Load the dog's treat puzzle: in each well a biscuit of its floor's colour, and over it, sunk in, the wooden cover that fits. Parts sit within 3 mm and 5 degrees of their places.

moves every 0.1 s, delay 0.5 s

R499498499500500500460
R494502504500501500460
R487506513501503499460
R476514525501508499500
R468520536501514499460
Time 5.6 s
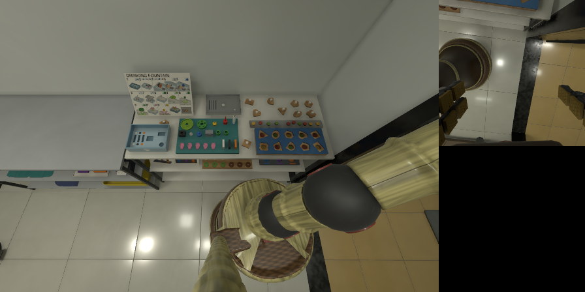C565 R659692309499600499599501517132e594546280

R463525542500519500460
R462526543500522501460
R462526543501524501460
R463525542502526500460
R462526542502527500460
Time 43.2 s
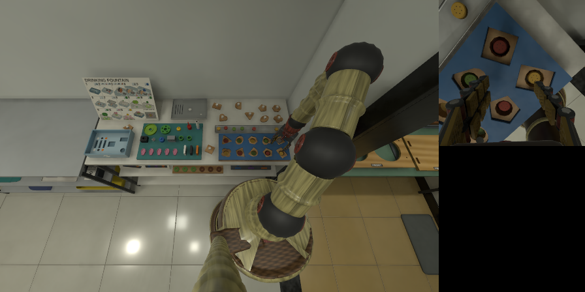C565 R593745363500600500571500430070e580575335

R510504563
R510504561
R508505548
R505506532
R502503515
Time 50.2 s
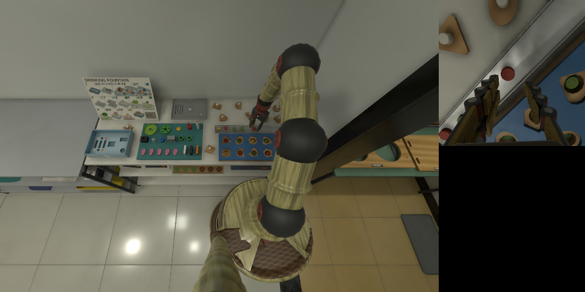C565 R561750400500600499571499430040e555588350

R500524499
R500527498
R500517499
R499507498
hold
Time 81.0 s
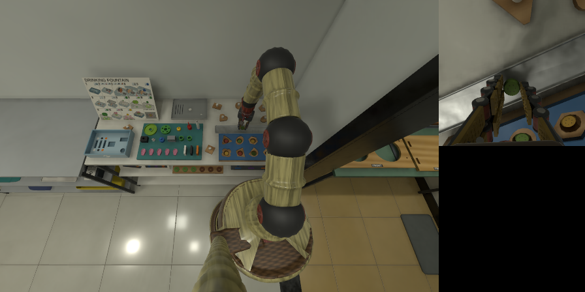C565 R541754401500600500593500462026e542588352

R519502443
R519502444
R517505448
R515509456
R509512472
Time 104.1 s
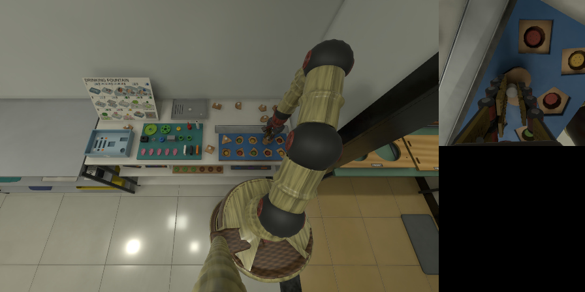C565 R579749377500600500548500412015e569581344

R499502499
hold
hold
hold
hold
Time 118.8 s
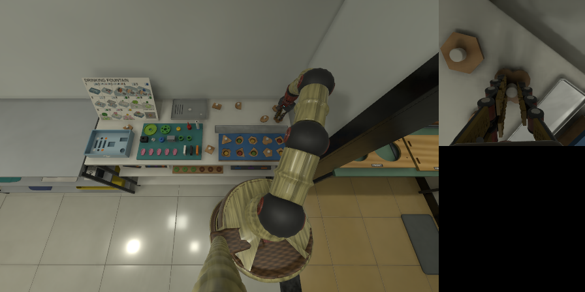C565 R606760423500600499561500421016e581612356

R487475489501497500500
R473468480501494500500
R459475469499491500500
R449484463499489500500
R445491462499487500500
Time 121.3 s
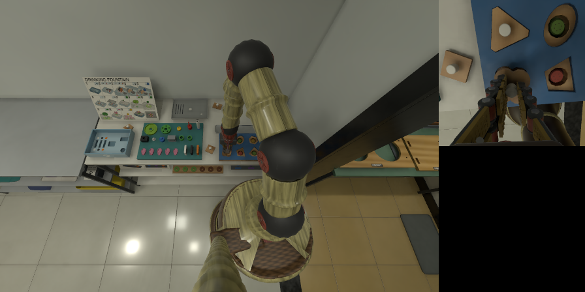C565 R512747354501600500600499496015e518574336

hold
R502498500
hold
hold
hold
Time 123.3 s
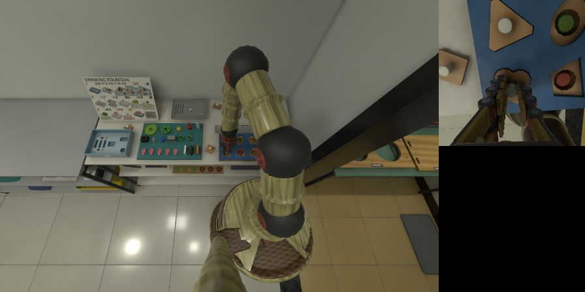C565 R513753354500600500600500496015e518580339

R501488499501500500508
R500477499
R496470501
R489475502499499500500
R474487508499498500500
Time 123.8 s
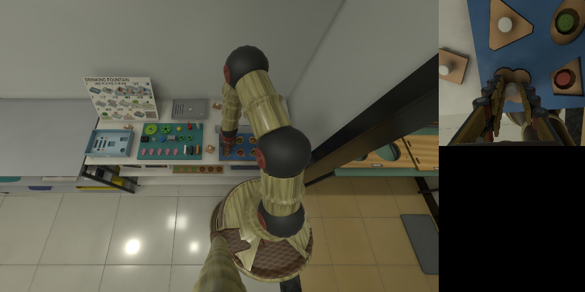C565 R513753354500600500600500496025e518580339

R459500513500498500500
R450509515500498500500
R451510515500498501500
R462510511500498501500
R476509506
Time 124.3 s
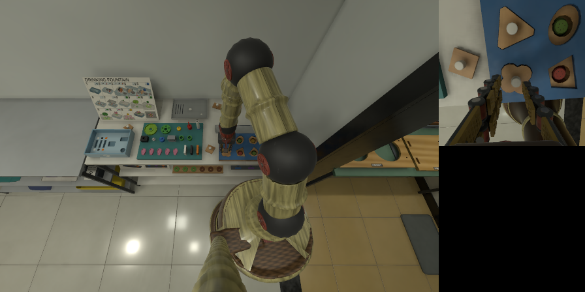C565 R507743356500600500600500497033e515571334

R490505503
hold
R501498500
hold
hold
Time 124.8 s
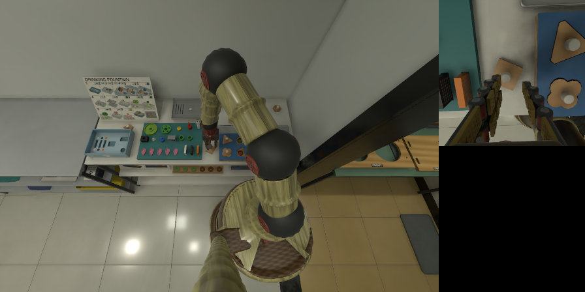C565 R487748362501600500600499501033e503579333

R501513500
R502526501
R503528500
R501518500
R501508499
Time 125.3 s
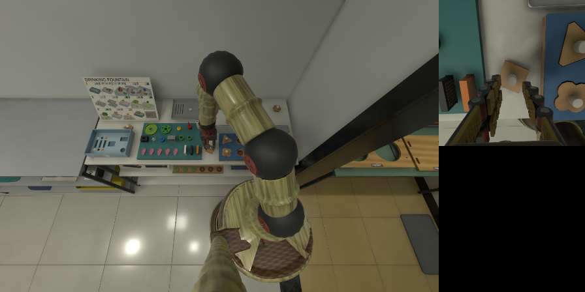C565 R486749362500600500600500501033e502580334

hold
R501500498500501500490
R501500498500501500490
R501500499500500500476
hold
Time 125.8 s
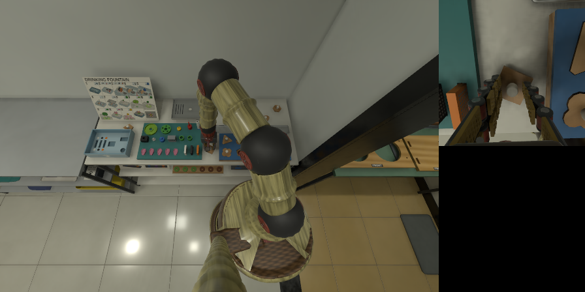C565 R486759363500600500600500501033e500589337

hold
hold
hold
hold
hold
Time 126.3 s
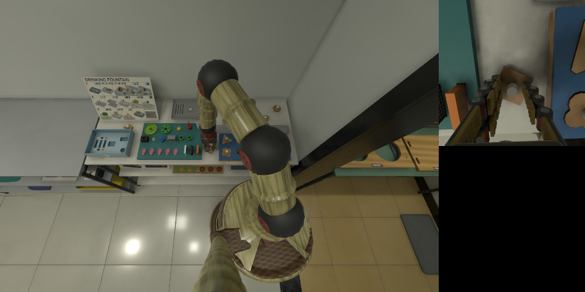C565 R486759363500600500600500500032e500589338

hold
hold
hold
hold
hold
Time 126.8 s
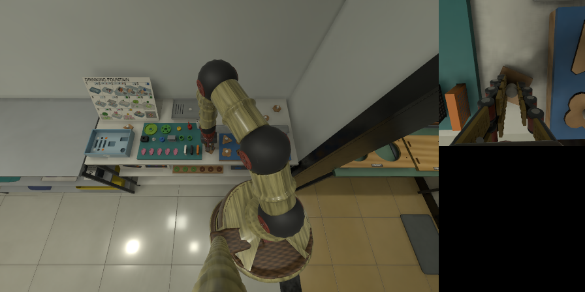C565 R486759363500600500600500500016e500589338

R502484499500501500500
R504470499500502500500
R512460501500504501500
R524462501500505500500
R539468504500507500500
R551476506500508500500
R561486507499509500500
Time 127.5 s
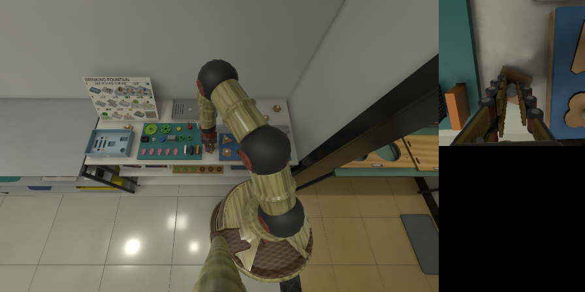C565 R487756362500600500600500499015e502584335

R567492508499510499500
R569497507500512499500
R569499507500512499500
R569500507500513499500
R569501508500513498500
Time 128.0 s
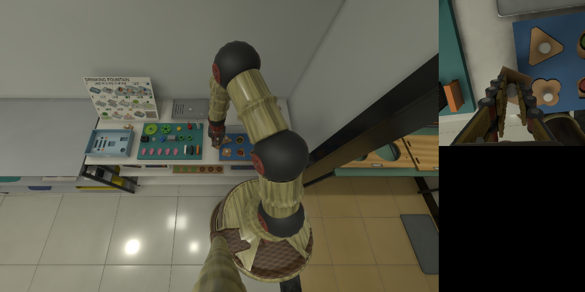C565 R503741365499600500599501488015e518571334

R569501508500513498500
R569501508500512499500
R570500508501512499500
R570501507501512499500
R569501507500511498500
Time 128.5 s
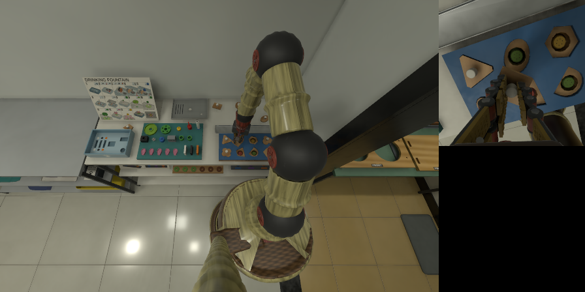C565 R536740369499600500595501468015e542571338

R568501507500511498500
R568501508500510498500
R565502507500509499500
R551508506500507499500
R534513503500505499500
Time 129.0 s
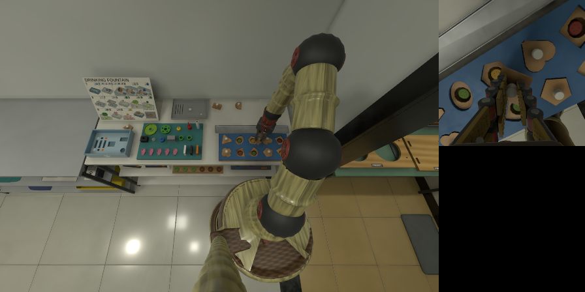C565 R570741373499600500586501449015e565573338

R516510501
hold
hold
hold
hold
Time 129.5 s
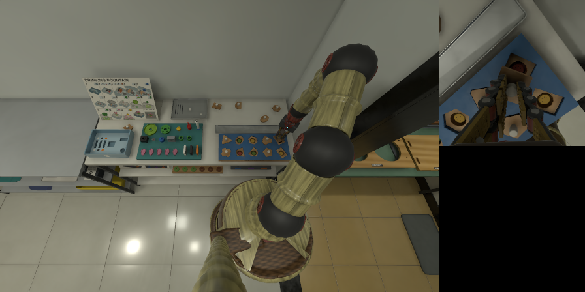C565 R599745377499600500577501436015e582580338

R497504500500502500500
R494508500500503500500
R494510499
R497507499
R499505498
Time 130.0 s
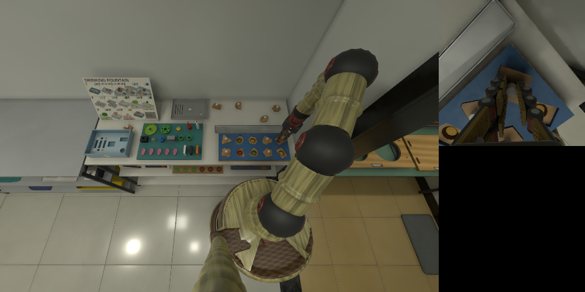C565 R602746377500600500577500436015e583581338

R499504498
R499504498
R499504499500500500510
hold
R499500499
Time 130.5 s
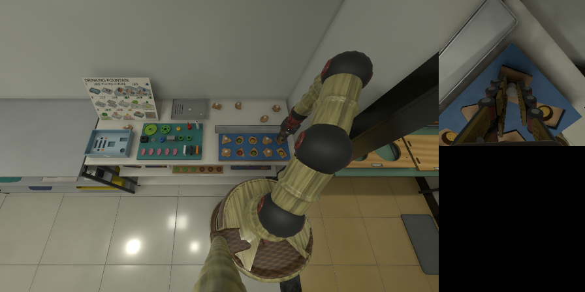C565 R600751377500600500575500434015e583585339

R499500499
hold
hold
hold
hold
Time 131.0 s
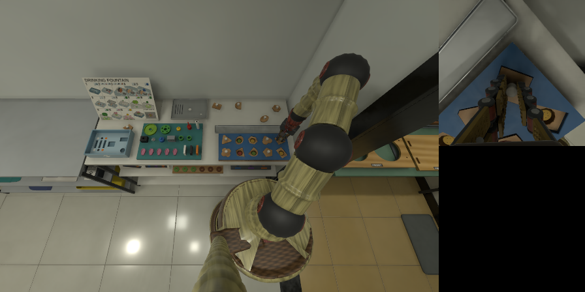C565 R600753377500600500575500434015e583586340

R500486499501500500508
R500475500
R500471505
R500479512
R502489531500499500500
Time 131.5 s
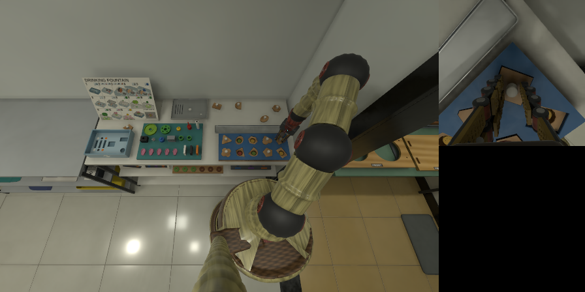C565 R600753377500600499575500434025e583587341

R503498549
R503503558499498500500
R504502560500498500500
R504501560501497500500
R504500559
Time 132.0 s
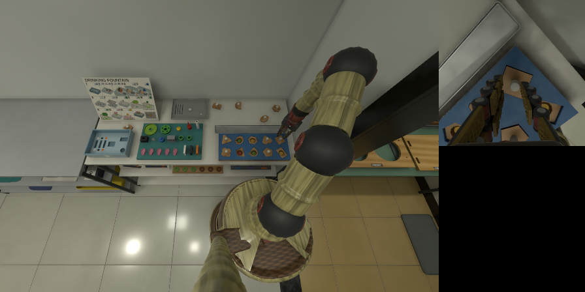C565 R601744384500600501575501434033e581581340

R504501559501498499500
R504501560501498499500
R503502559501497500500
R503502557
R503504545
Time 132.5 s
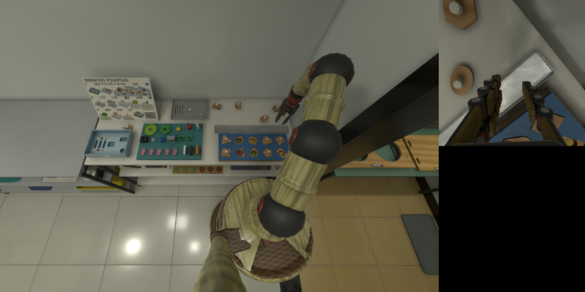C565 R603746413499600499577500437033e579595350

R502505530502499499500
R501503514
hold
hold
hold
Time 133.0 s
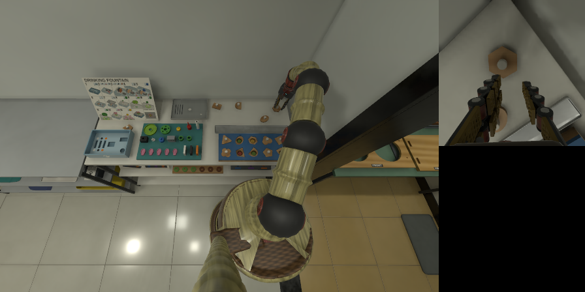C565 R605748442499600498580499439033e578619359

hold
hold
hold
R498498498
hold
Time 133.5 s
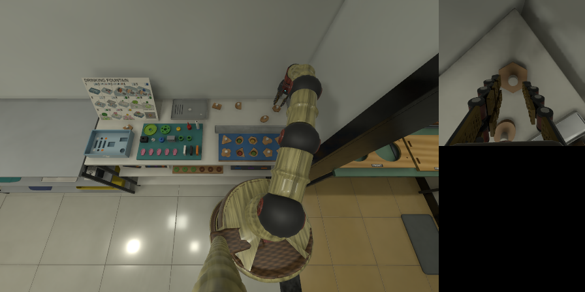C565 R605749446500600500580500440033e578623360

hold
hold
R500507498
R502516498
R501522497
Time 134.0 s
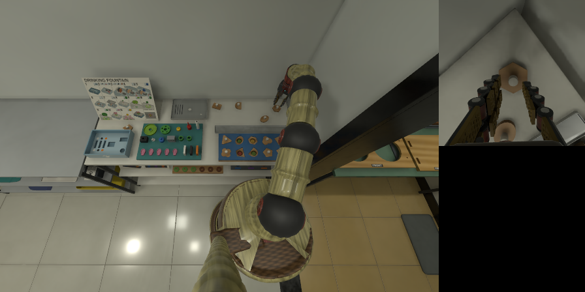C565 R605750446500600500580500440033e577623360

R501519499
R499514498
R499509498
R499503498
hold
hold
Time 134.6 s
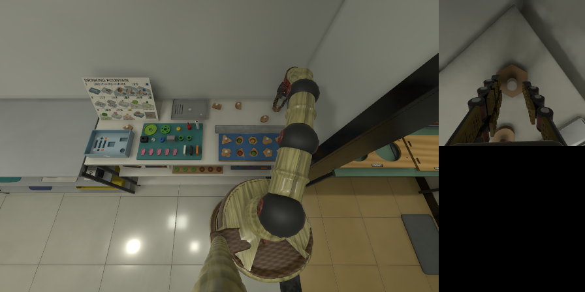C565 R606756446500600500580500440033e578631361

R499500498500500500490
R499500498500500500490
R499500498500500500490
hold
hold
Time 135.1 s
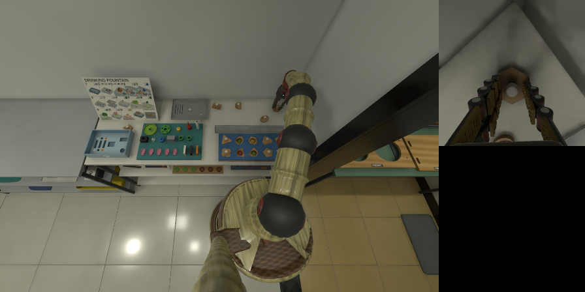C565 R606760446500600500580500440033e578633361

R499500498501500500479
hold
hold
hold
hold
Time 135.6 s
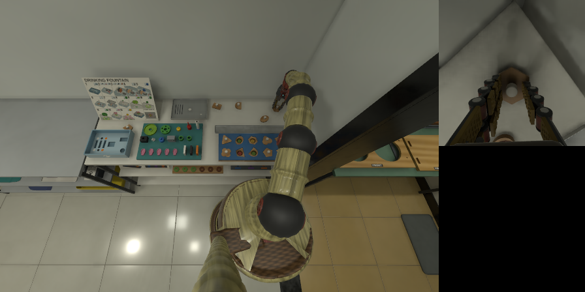C565 R606760446500600500580500440026e578634361

hold
hold
hold
hold
hold
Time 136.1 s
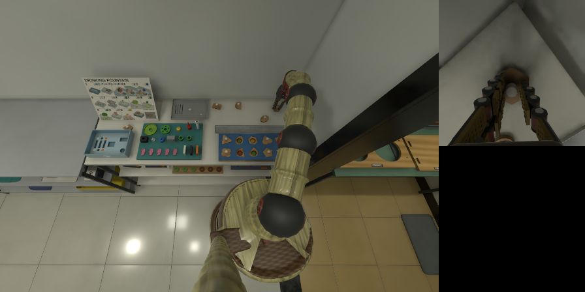C565 R606760446500600500580500440018e578634361

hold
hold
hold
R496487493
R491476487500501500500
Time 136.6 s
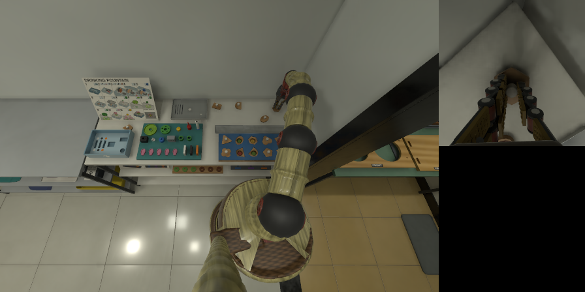C565 R606760446500600500580500440015e578633361

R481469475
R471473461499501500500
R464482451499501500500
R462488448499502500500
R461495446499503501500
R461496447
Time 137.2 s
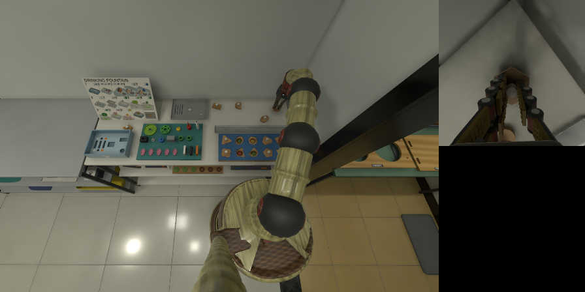C565 R602754441500600501579500439016e576620359

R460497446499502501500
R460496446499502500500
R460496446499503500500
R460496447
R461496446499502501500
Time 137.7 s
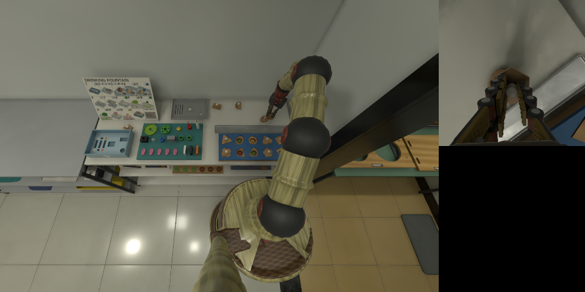C565 R584748416500600501577501437016e568595352

R462497448499502501500
R469498457
R477499469
R488499484
hold
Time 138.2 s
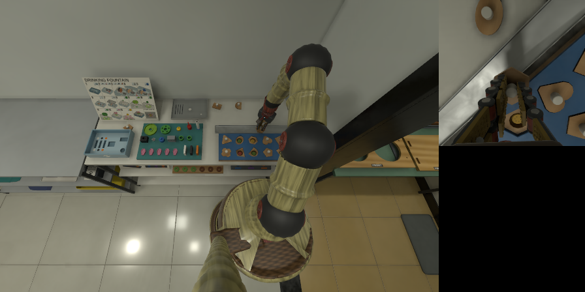C565 R565747389501600501575500434015e558582345

hold
hold
hold
R500498498
R500499498
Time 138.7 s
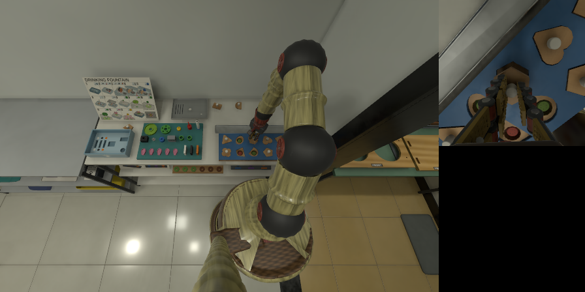C565 R555747376500600501574500433015e552578342

R501502499500502500500
R503506501
R503508500500502500500
R501508499
R500506499
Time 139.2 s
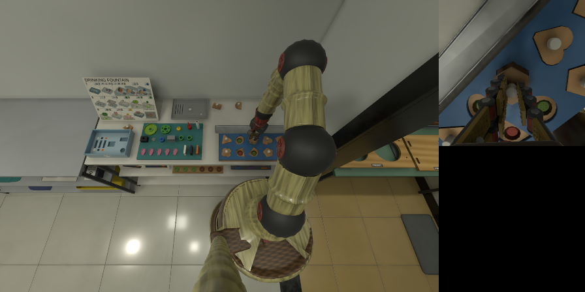C565 R555747376500600500574500433015e552578342

R500505499
R500504499
R500504499500500500510
hold
R500500499
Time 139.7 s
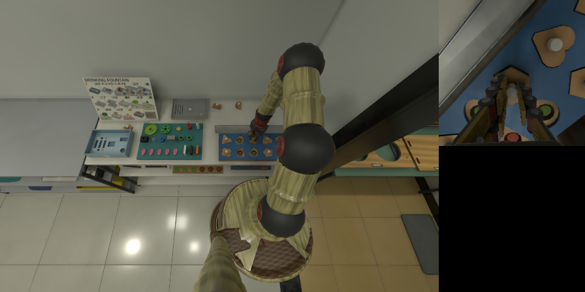C565 R556751376500600500572500431015e553582344

hold
hold
hold
hold
hold
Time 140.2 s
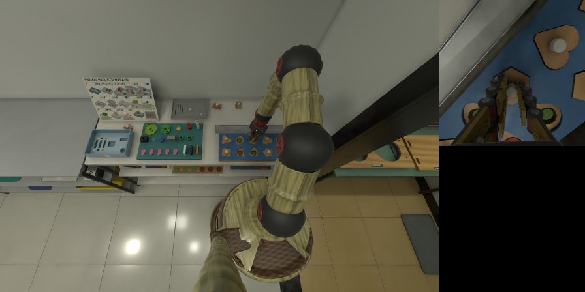C565 R556753377500600500572500431017e553584345

R500485498500500500508
R501472500
R506467511
R513476522
R522490539
R529501552500501500500
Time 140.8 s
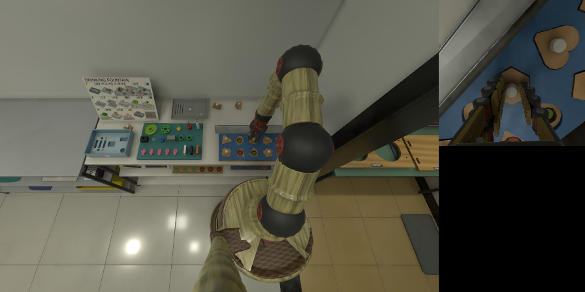C565 R556753377500600500572500431025e553582344

R533507558
R533506558
R533505556501501500500
R531505554
R525506543
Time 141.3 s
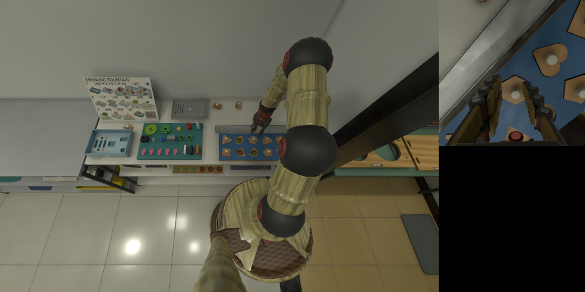C565 R562743389500600500572500431033e558580345

R517507531
R508504515
Re501506511
R499498498
hold
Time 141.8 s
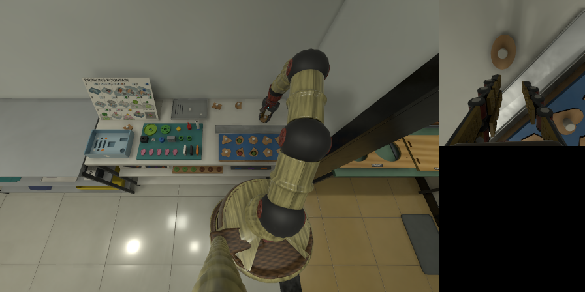C565 R578747417499600499571500430033e566596353

hold
R499513500
R499526500
R498529498
R499518500
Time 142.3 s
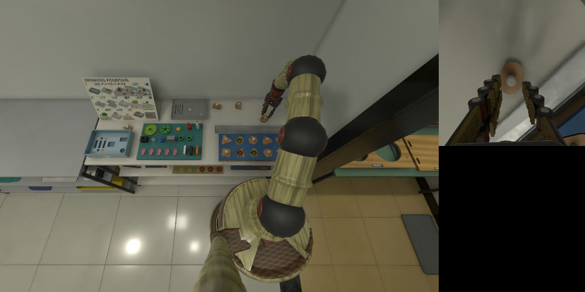C565 R582749422500600500571500430033e567599355

R499507499
Re499506508
hold
R499500498500500500476
hold
